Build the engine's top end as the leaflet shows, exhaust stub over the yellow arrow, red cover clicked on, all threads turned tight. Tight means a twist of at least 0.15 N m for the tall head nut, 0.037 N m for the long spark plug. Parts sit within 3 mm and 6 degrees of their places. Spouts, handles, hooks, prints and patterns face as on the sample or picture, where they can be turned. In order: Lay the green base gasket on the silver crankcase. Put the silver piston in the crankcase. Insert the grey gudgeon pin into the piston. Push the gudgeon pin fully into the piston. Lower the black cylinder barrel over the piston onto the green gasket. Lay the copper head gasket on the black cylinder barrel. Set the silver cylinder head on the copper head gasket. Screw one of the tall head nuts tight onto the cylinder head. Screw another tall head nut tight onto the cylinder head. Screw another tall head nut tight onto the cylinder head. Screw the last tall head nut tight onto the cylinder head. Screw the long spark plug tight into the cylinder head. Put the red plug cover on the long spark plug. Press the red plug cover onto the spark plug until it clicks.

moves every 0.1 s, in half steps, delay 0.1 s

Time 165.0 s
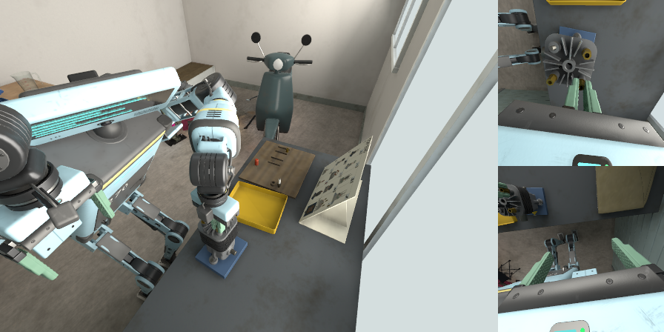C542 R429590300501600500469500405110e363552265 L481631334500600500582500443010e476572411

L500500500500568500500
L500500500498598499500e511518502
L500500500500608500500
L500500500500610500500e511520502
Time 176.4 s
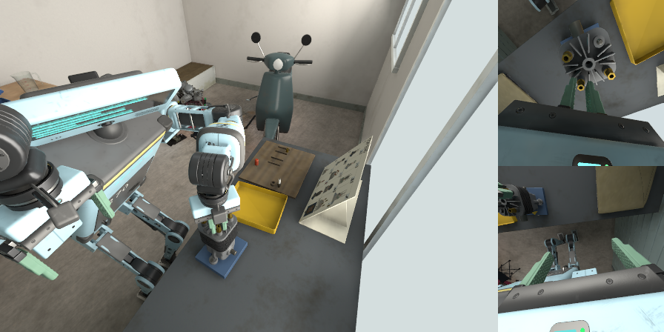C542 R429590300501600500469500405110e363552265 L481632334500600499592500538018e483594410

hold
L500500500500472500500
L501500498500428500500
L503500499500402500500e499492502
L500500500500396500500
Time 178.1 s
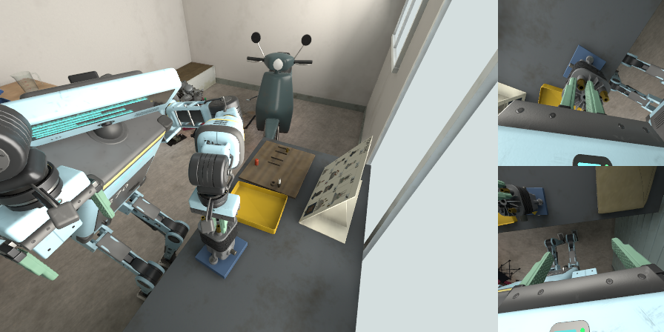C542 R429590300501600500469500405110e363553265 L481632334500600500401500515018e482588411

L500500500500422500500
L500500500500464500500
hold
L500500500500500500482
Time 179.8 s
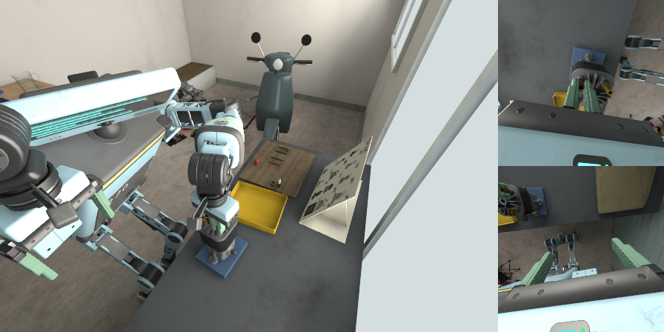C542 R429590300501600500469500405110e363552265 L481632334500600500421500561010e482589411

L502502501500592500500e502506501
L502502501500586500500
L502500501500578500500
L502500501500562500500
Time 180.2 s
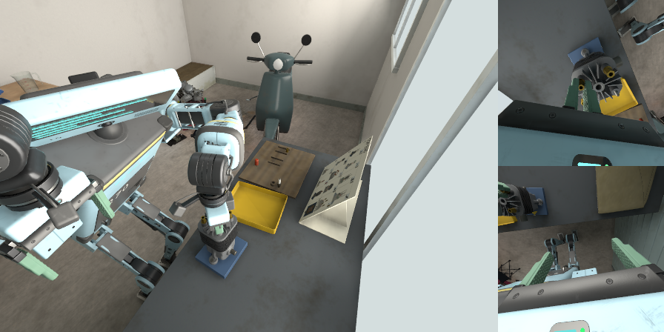C542 R429590300501600500469500405110e363553265 L481632334501600500476500597010e483591411

L502500501500546500500
L502500501500530500500
hold
hold
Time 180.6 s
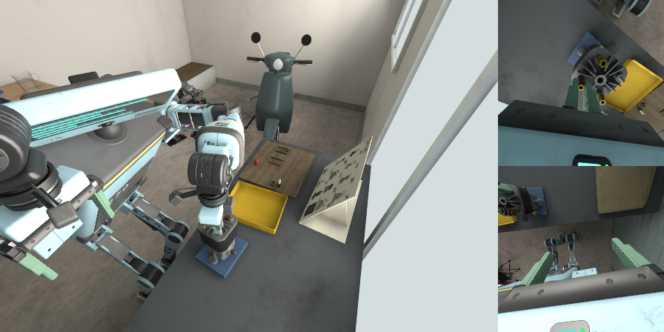C542 R429590300501600500469500405110e363553265 L481632334501600500511500599010e483592410

L503500499500502500500
L503500499500510500500
L503500499500518500500
L502500501500518500500
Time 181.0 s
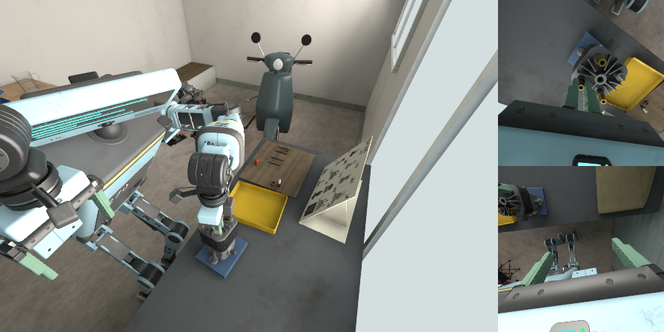C542 R429590300501600500469500405110e363553265 L481632334501600500517500598010e483593410

L502500501500516500500
hold
L503500499500504500500
hold
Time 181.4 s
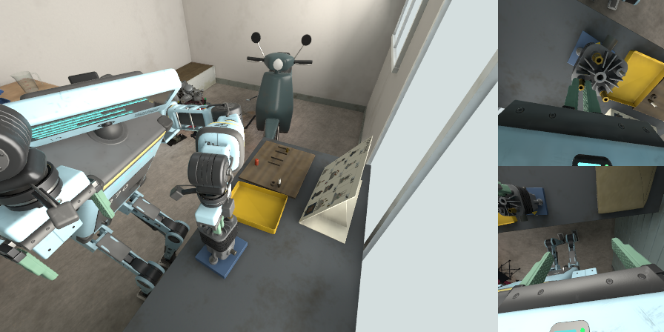C542 R429590300501600500469500405110e363553265 L481632334500600500526500597010e483593410

hold
L500500500
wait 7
L500500500500500500510
L500500500500500500509
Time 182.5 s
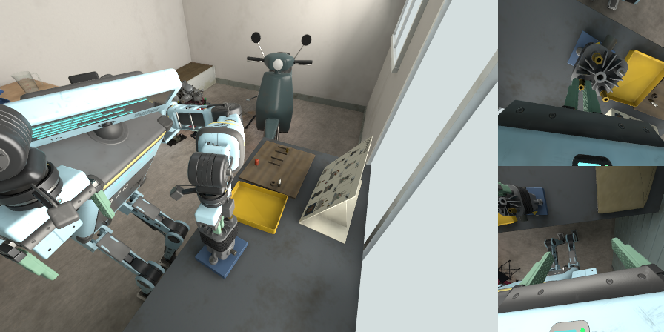C542 R429590300501600500469500405110e363553265 L481632334501600499526500596010e483593410

hold
hold
L500498500
L502488501
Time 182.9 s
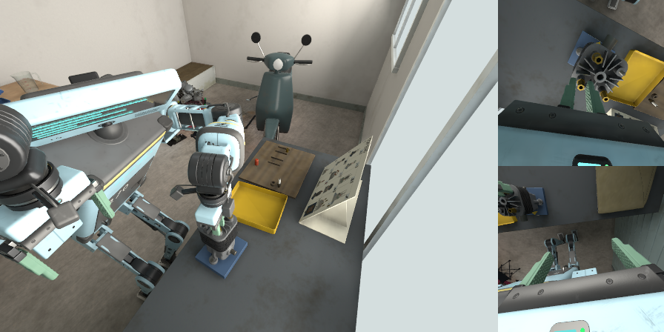C542 R429590300501600500469500405110e363553265 L481632334501600499526500596019e483593410

L503474507500498500500
L507460529500492500500e504470527
L512456554500484500500e509454557
L520470581500478500500e520468581
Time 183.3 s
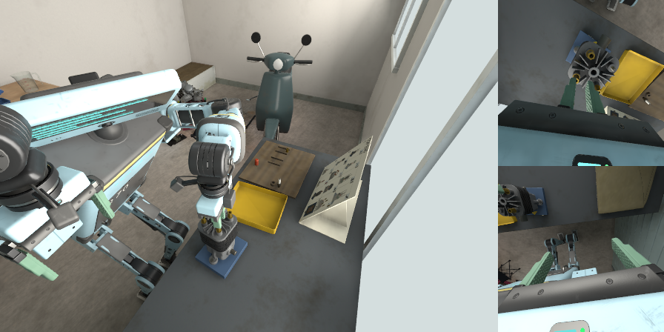C542 R429590300501600500469501405110e363553265 L482625338501600499522500597019e483590412

L527490598500474500500e527494596
L533506605502470501500e525506602
L537512602502470501500e519512600
L540516600500468500500e513514598
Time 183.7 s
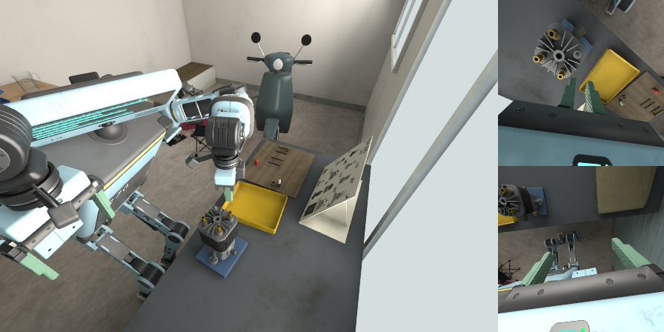C542 R429590300501600500469501405110e363553265 L488624359501600500502500600019e488586432

L543520597500468500500e507518597
L547524595502470501500e501520590
L548530593502470501500e496522587
L548530593500470500500e491522584
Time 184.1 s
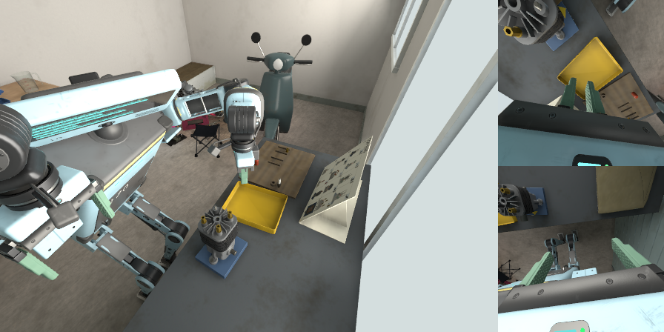C542 R429590300501600500469501405110e363553265 L499629382501600500476501597019e489591458

L548528593500470500500e486522585
L548528593500470500500e482522580
L546530592502470501500e478518575
L546530592502472501500
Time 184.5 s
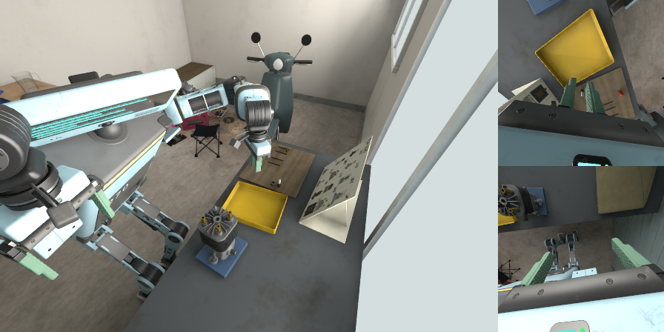C542 R429590300501600500469501405110e363553265 L508635400501600499458501591019e487595471

L548526593501472498500
L548528593501470498500
L548530593500470500500
L548528593500470500500
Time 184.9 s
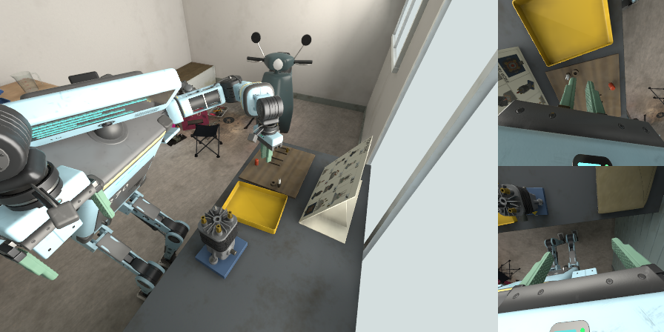C542 R429590300501600500469501405110e363553265 L519642422501600499437501577019e480601488

L548528593500470500500e475510544
L549528592500470500500
L548528593501470498500
L548530593501470498500
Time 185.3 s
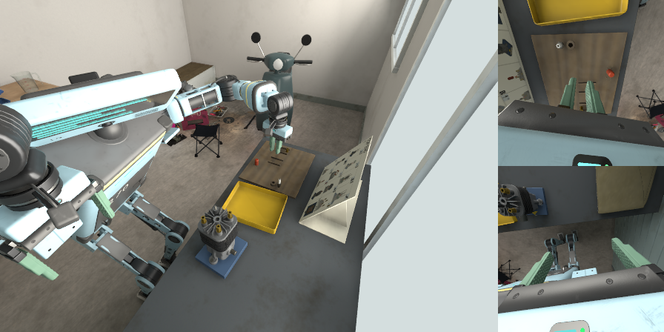C542 R429590300501600500469500405110e363553265 L529647440500600499423501563019e476603495

L548528593500470500500
L548528593500470500500
L547530590501470498500e494504508
L544532588501468498500
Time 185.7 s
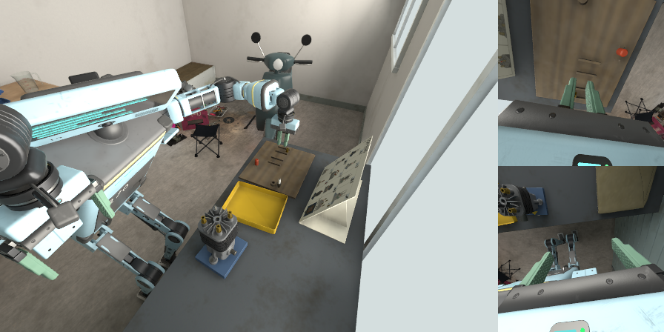C542 R429590300501600500469500405110e363553265 L539653460500600499410501544019e472606499

L543532583500468500500
L536538571500472500500
L529540556501478498500
L518536534501484498500
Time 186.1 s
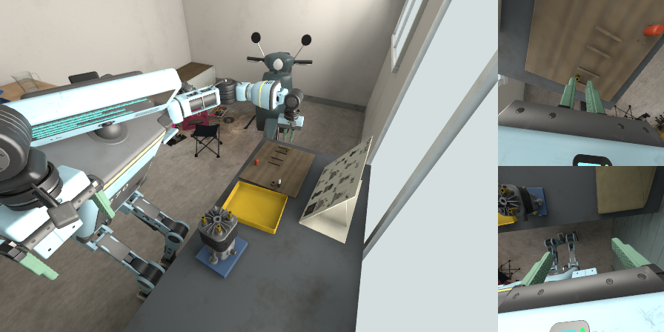C542 R429590300501600500469500405110e363553265 L547661477500600499403501524019e473608499

L509526516
L503514502500496500500
L500504500
hold
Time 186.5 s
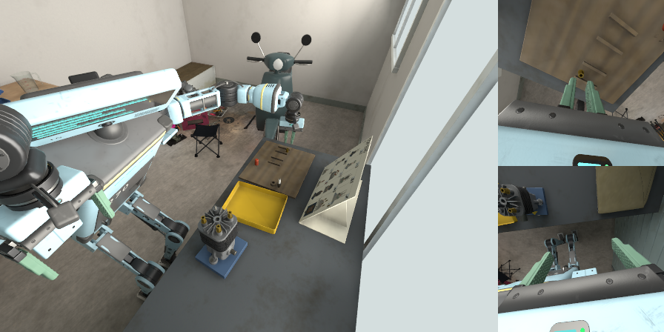C542 R429590300501600500469500405110e363553265 L549666480501600499402501518019e474611498

hold
L500512500
L500526500
L500540500
L500546500
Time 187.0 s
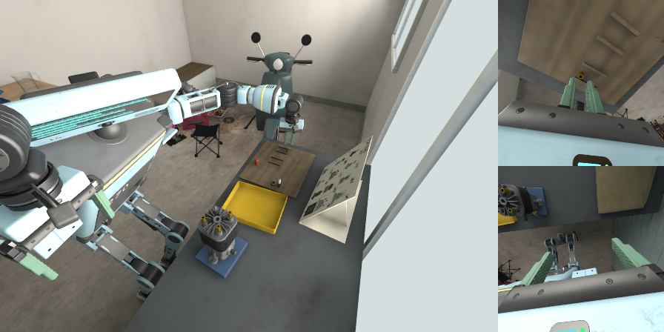C542 R429590300501600500469500405110e363553265 L549668480501600499402501518019e474612498

L500540500
L500526500e501500498
L500514500e504496498
hold
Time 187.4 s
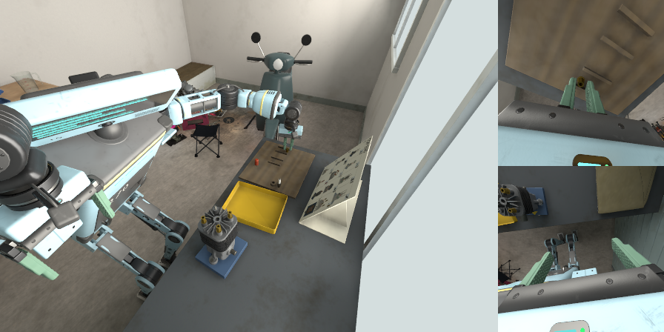C542 R429590300501600500469500405110e363553265 L549677480500600499402501518019e474614497

hold
L500500500501500498481
hold
hold
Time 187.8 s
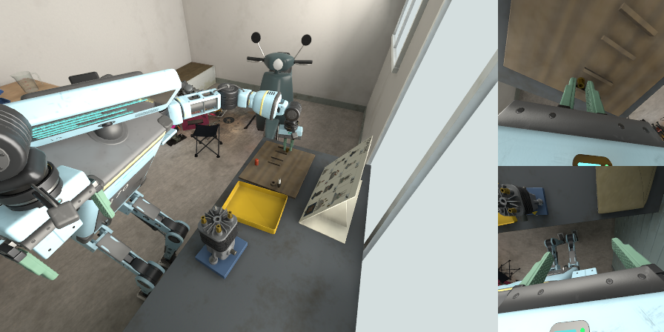C542 R429590300501600500469500405110e363553265 L549677480501600500402501518019e474614497

hold
hold
hold
L500486500
L499470497
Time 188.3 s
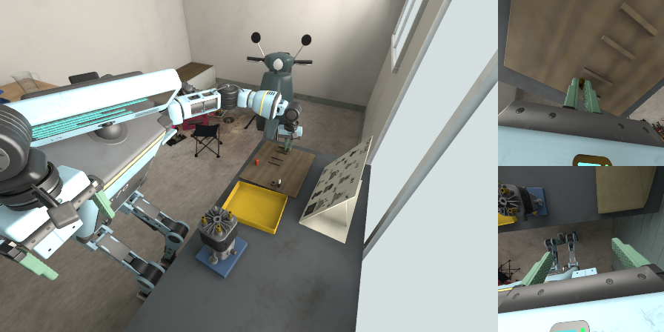C542 R429590300501600500469500405110e363553265 L549676480501600500402501518010e474613498

L493448488500490500500
L487436477501480503500
L479444464501474503500
L474462453500472500500
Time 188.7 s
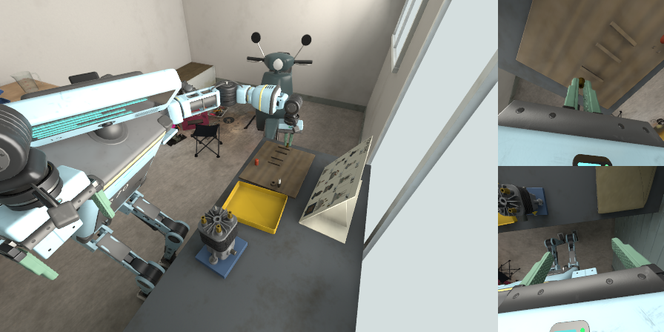C542 R429590300501600500469500405110e363553265 L547666477501600500400501508010e473611499

L470472445500468500500
L465472437499464502500
L459472426499462502500e500486500
L456472419500462500500
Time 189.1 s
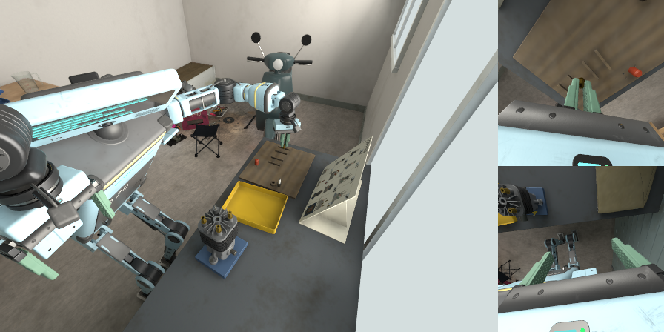C542 R429590300501600500469500405110e363553265 L540659464501600500401501483010e472609500

L454470415500462500500
L452472414499462502500
L452472414499462502500
L452472414500460500500e517482478
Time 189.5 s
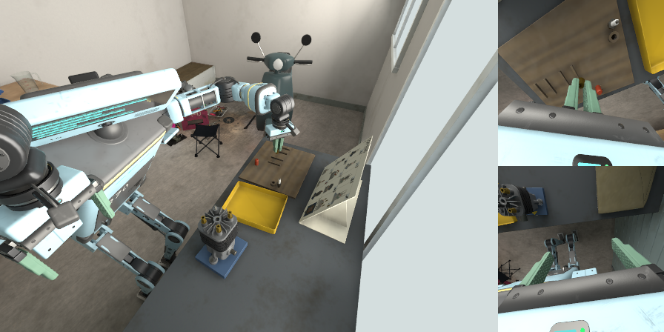C542 R429590300501600500469500405110e363553265 L530653446501600500410501456010e473606499

L454470415500460500500
L454470415499462502500
L454472415499462502500
L452472414500460500500
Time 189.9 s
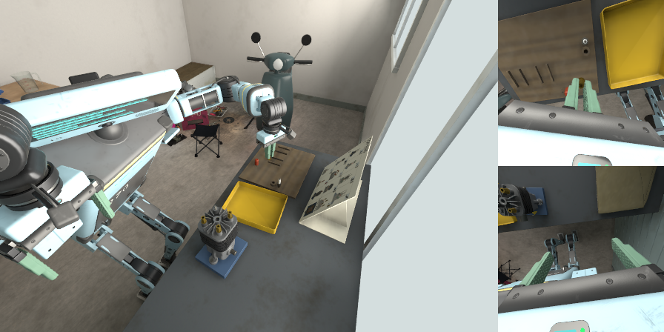C542 R429590300501600500469500405110e363553265 L520647428500600500426500433010e477603493

L452470414500460500500e524476454
L451472416499462502500e524474451
L454472415499462502500e524474444
L452472414500462500500
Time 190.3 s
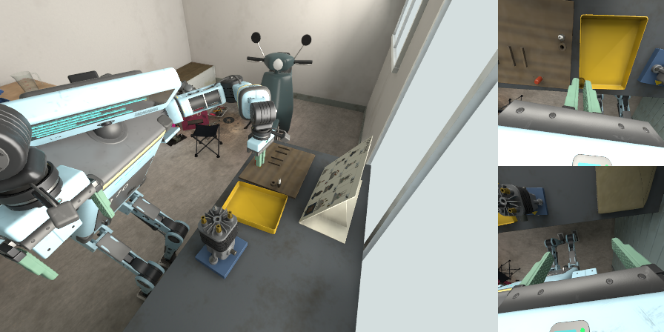C542 R429590300501600500469500405110e363552265 L509640409500600500448500415010e483598483

L452472414500460500500
L452470414498460499500
L454472415500462500500e514470430
L454470415500462500500e509464426
